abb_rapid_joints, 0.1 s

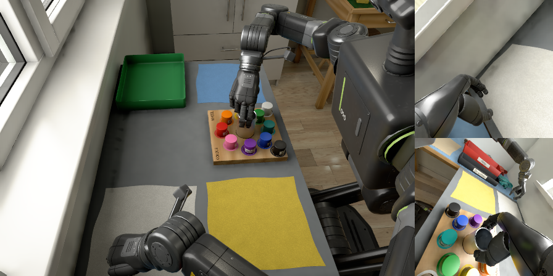R joints 78 63 -58 139 92 -67 -3, 345 -130 89, 0 0 -100, 26 97 0, 49, tips 15 15 124, 23 79 125, 6 79 125, -10 42 56, -22 42 51. L joints 99 57 -90 95 70 -55 32, 617 281 52, 0 0 -100, -98 21 0, 35, tips 15 -22 125, 23 -72 126, 6 -72 125, -10 -40 66, -21 -39 60. Torso joints 152. Base. Camera 476 502 687, -1 -67 -74, -100 1 0
T_ROB_R: MoveAbsJ [77.5,63.2,-58.5,138.5,91.6,-67.4,-2.9], vmax, fine, tool0;
T_ROB_R: g_MoveTo 48.8;
T_ROB_R: Set_thumb [15.1,15.2,124.2];
T_ROB_R: Set_index [23.5,79.3,125.2];
T_ROB_R: Set_middle [6.1,78.9,124.8];
T_ROB_R: Set_ring [-9.9,42.4,56.1];
T_ROB_R: Set_little [-21.7,41.6,51.0];
T_ROB_L: MoveAbsJ [99.4,56.9,-89.9,94.8,69.5,-55.4,32.1], vmax, fine, tool0;
T_ROB_L: g_MoveTo 35.5;
T_ROB_L: Set_thumb [15.0,-21.7,124.5];
T_ROB_L: Set_index [23.3,-72.0,125.8];
T_ROB_L: Set_middle [6.0,-72.4,125.2];
T_ROB_L: Set_ring [-9.6,-40.0,66.3];
T_ROB_L: Set_little [-20.7,-39.2,59.7];
Set_torso [152.3];
Set_base [0.0,0.0,0.0];

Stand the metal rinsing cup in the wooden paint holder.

T_ROB_R: MoveAbsJ [76.6,63.4,-58.9,138.6,90.6,-66.8,-3.3], vmax, fine, tool0;
T_ROB_R: g_MoveTo 33.8;
T_ROB_R: Set_thumb [15.9,32.5,121.3];
T_ROB_R: Set_index [22.6,70.5,124.2];
T_ROB_R: Set_middle [6.1,69.2,122.8];
T_ROB_R: Set_ring [-10.0,42.6,56.0];
T_ROB_R: Set_little [-21.0,40.8,51.8];
T_ROB_L: g_MoveTo 35.8;
T_ROB_L: Set_thumb [15.2,-21.6,124.5];
T_ROB_L: Set_ring [-9.7,-40.1,66.7];
T_ROB_L: Set_little [-20.5,-39.2,59.7];
